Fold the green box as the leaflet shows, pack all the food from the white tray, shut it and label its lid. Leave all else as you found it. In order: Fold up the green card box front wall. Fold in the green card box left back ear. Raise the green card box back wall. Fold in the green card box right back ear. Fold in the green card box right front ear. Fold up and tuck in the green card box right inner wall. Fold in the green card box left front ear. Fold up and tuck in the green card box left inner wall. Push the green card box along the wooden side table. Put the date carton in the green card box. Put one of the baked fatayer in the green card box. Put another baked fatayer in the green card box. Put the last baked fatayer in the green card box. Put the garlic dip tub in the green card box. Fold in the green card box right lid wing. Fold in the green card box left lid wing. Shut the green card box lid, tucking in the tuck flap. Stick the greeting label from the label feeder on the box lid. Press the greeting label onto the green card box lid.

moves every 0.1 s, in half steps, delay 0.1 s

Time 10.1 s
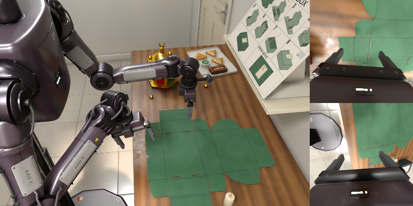C542 R476692405525597502597475507110e413662331 L529707466502600499499499400110e438656466

R507596520498500526500 L523536457496536489500
R497594523498500526500 L515528446496536489500
R489592524498500526460 L513518437496536489500
R486592522499500522460 L511512433494534491500
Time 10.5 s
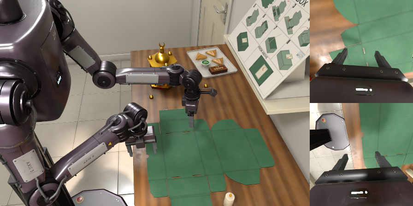C542 R478713410503600500600497507077e408665348 L534715456508600495472497404085e441654467

R488588516501502516460 L508510433494534491500
R491572508501500508460 L504512432496536489500
R495550504500500503460 L501514433496536489500
R497524500500500500460 L498518433497534490500
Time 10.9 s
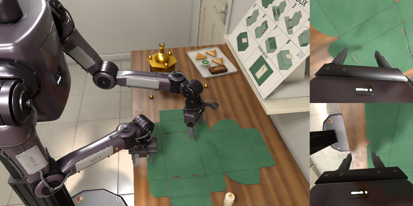C542 R476731413493600500599507507053e409665357 L536718441513598488447497416085e442654465

R498506499500500500460 L494522435496534492500
R494504498499500502468 L490538437494534491500
L491552443494530491500
L492554464496518495500
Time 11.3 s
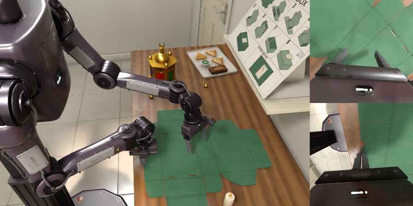C542 R476732413493600499599507507000e410665357 L535726427516597481426499432085e444652463

L496546485500508497500
L498528496
L496516499
hold
